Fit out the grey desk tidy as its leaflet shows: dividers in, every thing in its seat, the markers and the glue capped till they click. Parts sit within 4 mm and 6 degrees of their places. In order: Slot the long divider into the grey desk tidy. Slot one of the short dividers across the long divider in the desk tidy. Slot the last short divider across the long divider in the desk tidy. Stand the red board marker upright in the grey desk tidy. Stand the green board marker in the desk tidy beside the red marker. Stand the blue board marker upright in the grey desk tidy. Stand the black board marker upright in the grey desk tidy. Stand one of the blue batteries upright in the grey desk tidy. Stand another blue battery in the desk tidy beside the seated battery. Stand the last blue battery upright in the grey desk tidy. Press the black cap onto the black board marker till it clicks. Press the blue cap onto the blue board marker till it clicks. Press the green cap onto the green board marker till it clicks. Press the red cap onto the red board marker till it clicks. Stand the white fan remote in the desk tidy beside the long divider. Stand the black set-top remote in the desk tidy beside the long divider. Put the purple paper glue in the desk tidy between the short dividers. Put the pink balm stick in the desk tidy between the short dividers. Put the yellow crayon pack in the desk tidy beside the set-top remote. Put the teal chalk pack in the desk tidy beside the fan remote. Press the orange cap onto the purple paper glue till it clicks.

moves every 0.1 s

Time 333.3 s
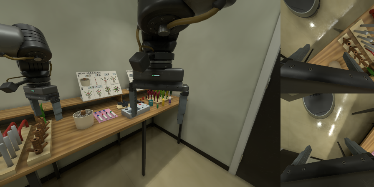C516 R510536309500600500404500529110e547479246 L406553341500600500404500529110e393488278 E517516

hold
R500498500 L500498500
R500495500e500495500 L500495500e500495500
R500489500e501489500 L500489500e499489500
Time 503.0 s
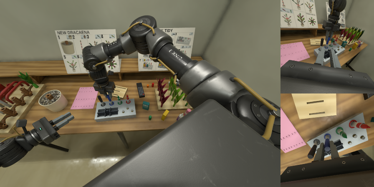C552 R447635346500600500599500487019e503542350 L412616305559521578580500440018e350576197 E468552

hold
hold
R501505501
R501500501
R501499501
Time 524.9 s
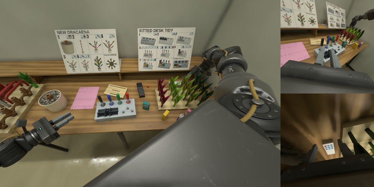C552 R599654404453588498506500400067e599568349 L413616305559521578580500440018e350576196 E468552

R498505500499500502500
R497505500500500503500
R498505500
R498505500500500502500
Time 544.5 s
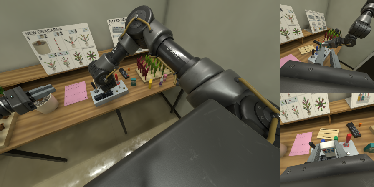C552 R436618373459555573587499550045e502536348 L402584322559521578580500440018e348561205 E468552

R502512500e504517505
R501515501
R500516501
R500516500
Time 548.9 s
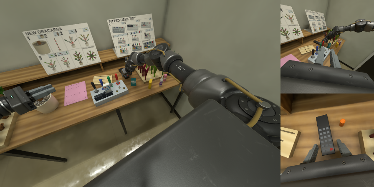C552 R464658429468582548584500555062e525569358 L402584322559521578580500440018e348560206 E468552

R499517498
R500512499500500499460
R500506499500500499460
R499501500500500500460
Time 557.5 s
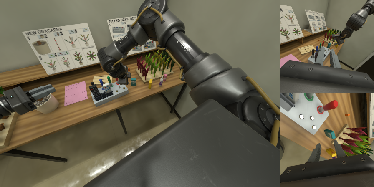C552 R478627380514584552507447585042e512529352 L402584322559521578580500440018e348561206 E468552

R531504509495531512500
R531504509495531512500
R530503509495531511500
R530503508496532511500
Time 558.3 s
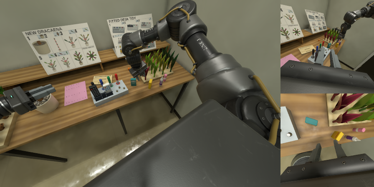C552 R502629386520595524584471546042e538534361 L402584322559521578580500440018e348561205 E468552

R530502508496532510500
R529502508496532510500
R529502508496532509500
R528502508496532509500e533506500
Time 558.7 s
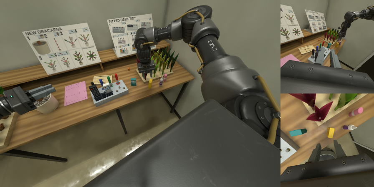C552 R514630390514598511599485506042e553537363 L402584322559521578580500440018e348561205 E468552

R528501508496532509500e535503498
R529500508496532508500e535505497
R529500508496532508500e535508496
R529500509496533508500e534509495
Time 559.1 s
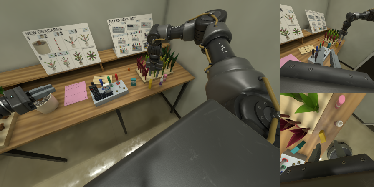C552 R524630393506600501594495467042e567539362 L402584322559521578580500440018e348561205 E468552

R529501509496533507500e532508494
R529501509496533507500
R528503509496532507500
R527504511496531506500
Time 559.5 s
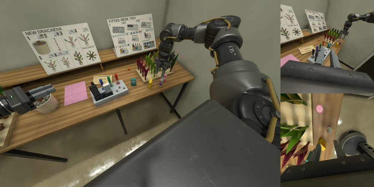C552 R537631397494600495566500425042e580543359 L402584322559521578580500440018e348560205 E468552

R524508510496526505500
R517512507497519504500
R510512504499511502500
hold
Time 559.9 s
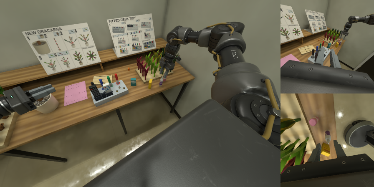C552 R543635400488599494546500411042e585547357 L402584322559521578580500440018e348560205 E468552

R501501500500501500500
hold
R500500500
R500501500
R499507498
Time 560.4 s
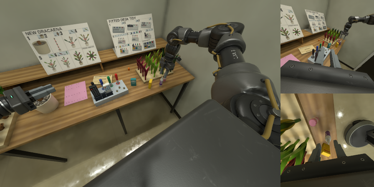C552 R543635400488599494546500411042e586547357 L402584322559521578580500440018e348560205 E468552

R498513496
R499519497
R500522499
R500522500
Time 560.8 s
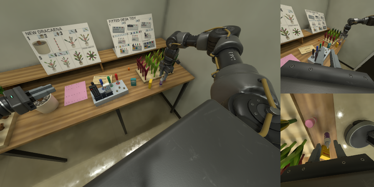C552 R543642399488599493546500411042e585551358 L402584322559521578580500440018e348560205 E468552

R500519500500500500497
R500511500
hold
R500500500500500500497
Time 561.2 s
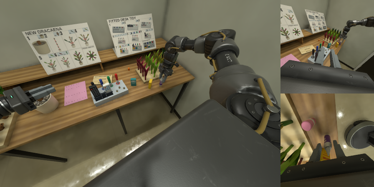C552 R543648399488599493546500411039e584554358 L402584322559521578580500440018e348560205 E468552

hold
R500500500500500500497
hold
R500500500500500500497
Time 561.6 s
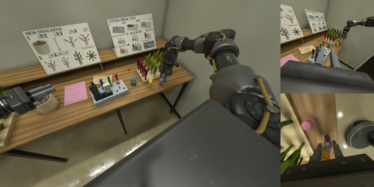C552 R543648399488599493546500411033e584554358 L402584322559521578580500440018e348560205 E468552

hold
R500500499500500500497
hold
R500500500500500500497
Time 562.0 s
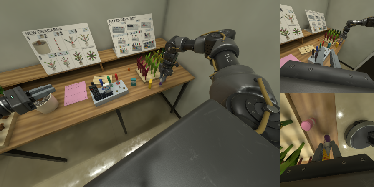C552 R543648399488599493546500411027e584554358 L402584322559521578580500440018e348560205 E468552

hold
R500499500500500500497
hold
R500500500500500500497
R500499500500500500497
R500494500500500500497
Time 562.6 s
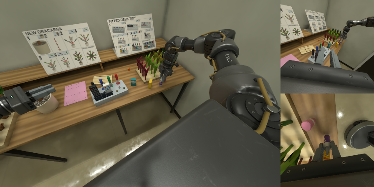C552 R543648399488599493546500411024e584554358 L402584322559521578580500440018e348560205 E468552

R499486499500500500497
R493475494e504484499
R484467488498500501497
R471468479496499500500
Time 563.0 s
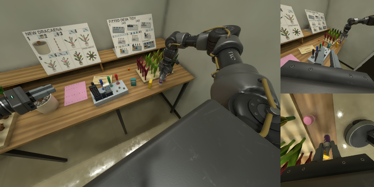C552 R540640397487599493546499411024e585549357 L402584322559521578580500440018e348561205 E468552

R459475471495499500500
R449482469495498500500e477486507
R444486470496499500500e470484508
R443488473496499500500
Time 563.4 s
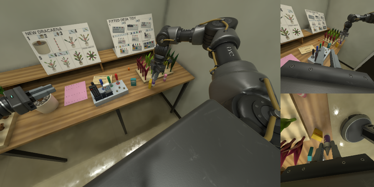C552 R521631385488598487548494412024e577543360 L402584322559521578580500440018e348560205 E468552

R441488475497499500500
R440488479497499501500
R439489480498499501500
R438489481498499501500
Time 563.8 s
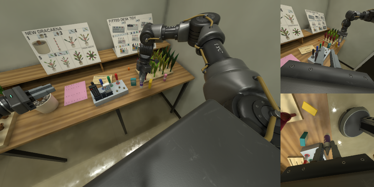C552 R500626377488598483549491413024e559541363 L402583322559521578580500440018e348560205 E468552

R439489481e446493500
R438488481499499500500e443485496
R439488482e445486493
R440488481499499500500e443490489
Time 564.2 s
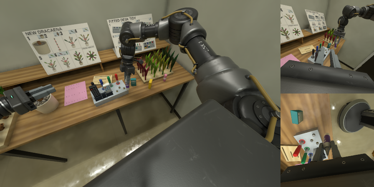C552 R473622368488597481550489414024e537538361 L402584322559521578580500440018e348561205 E468552

R440489482
R440490483
R439492484501500500500
R441497489503500500500
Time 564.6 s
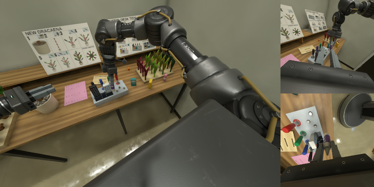C552 R448618361488597480550489414024e513536354 L402584322559521578580500440018e348560205 E468552

R446504496504500500500
R456516508506500500500
R466525518508500500500
R479527521508501501500
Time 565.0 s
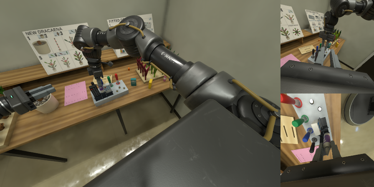C552 R430623363489599488550495414024e491541341 L402584322559521578580500440018e348560206 E468552

R489522516506501501500
R496513509
hold
hold
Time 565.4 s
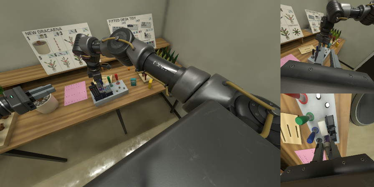C552 R426629366488599492550499413024e485547336 L402584322559521578580500440018e348560205 E468552

hold
hold
hold
R502500501
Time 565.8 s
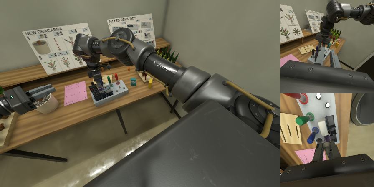C552 R426629367488599493550500413024e486547337 L402584322559521578580500440018e348560205 E468552

hold
hold
hold
R501501500
R501503500500499501500
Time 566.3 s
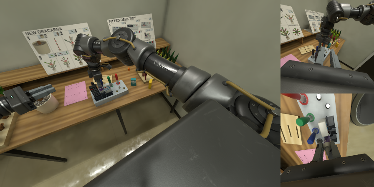C552 R427629367488599493550500413024e486547337 L402584322559521578580500440018e348560205 E468552

R501508500
R501512500
R501515500
R500516499
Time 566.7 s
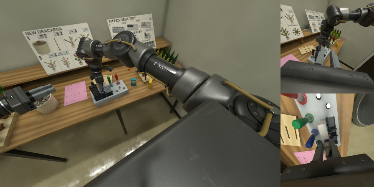C552 R427634367487599493550500414024e487549338 L402584322559521578580500440018e348560205 E468552

R500517499
R500517500
R501517500
R500517500
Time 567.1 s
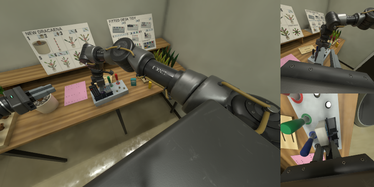C552 R427641367487599493550500414024e486555337 L402584322559521578580500440018e348560205 E468552

R500515501
R500512500
R500506500
hold
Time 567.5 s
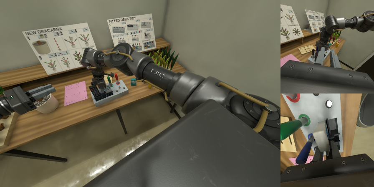C552 R427645367487599493550500414024e485558336 L402584322559521578580500440018e348560205 E468552

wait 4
R500500499
hold
hold
R500500500
hold
R500500500500500500510
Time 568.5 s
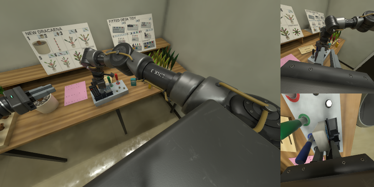C552 R427645367487599493550500414024e485558336 L402584322559521578580500440018e348560205 E468552

hold
hold
hold
R500498500
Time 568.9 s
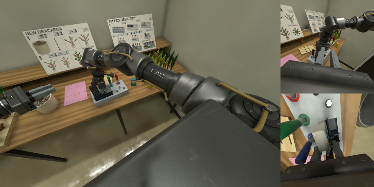C552 R427646367487599493550500414034e485558336 L402584322559521578580500440018e348560205 E468552

R500490500
R500479500
R500469500
R502464500
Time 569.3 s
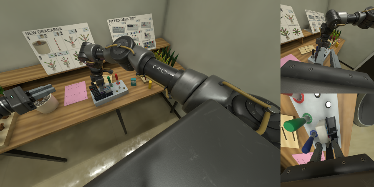C552 R427637367487599493550500414034e486553337 L402584322559521578580500440018e348560205 E468552

R510464502501498499500
R521468505501496499500
R538477511502492499500
R552487516503488499500
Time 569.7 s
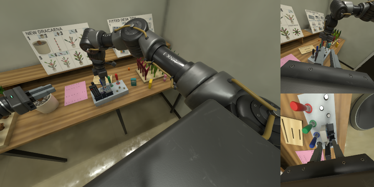C552 R437625370489599495557502418034e497542345 L402584322559521578580500440018e348560206 E468552

R561496519504486498500e558483532
R563501520504486498500e559486527
R563505520504486498500e557490522
R564506521504486498503e557492518
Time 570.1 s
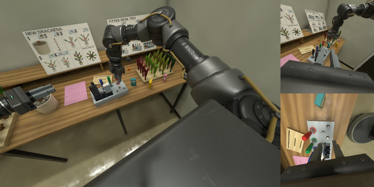C552 R462626378492600499572505431034e520537357 L402584322559521578580500440018e348561206 E468552

R564506520505485498500e553491513
R563506520505486498500
R563506520505486498500
R563505520505486497500
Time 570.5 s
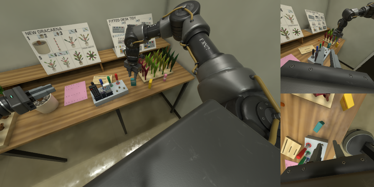C552 R487628386494600505584508447037e541534361 L402584322559521578580500440018e348560205 E468552

R564506520505486497500
R563506520505487497500e552504500
R563506521506487497503e550507498
R562506522506487497500e550508495
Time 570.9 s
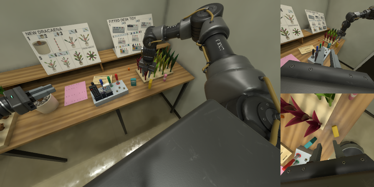C552 R510631394496599510592508462037e562535362 L402584322559521578580500440018e348561205 E468552

R563506524506487496500e547510493
R561505526506487496500e546513491
R560506528507487496500e542516490
R558507530507488496500e536516490
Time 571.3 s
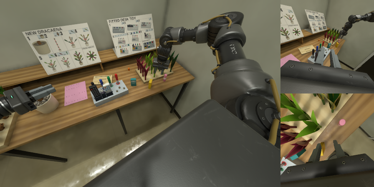C552 R534633404498598518598506480040e581540358 L402584322559521578580500440018e348561205 E468552

R554513530506489495500
R544517528505490495500
R531521520504493496500e508516498
R515520512e505518499
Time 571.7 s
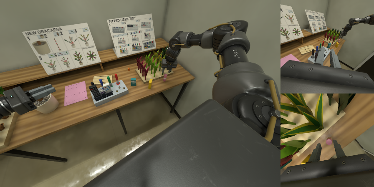C552 R553640416501597525600500494040e588546356 L402584322559521578580500440018e348561205 E468552

R505513505501499499500e501510500
R501505501
hold
hold
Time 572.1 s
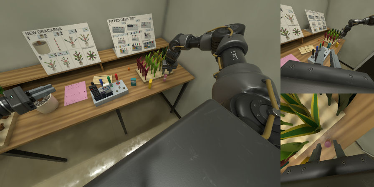C552 R554643416502597526600500495040e588549356 L402584322559521578580500440018e348560205 E468552

R500500500
R500504500
R500510499
R500513499
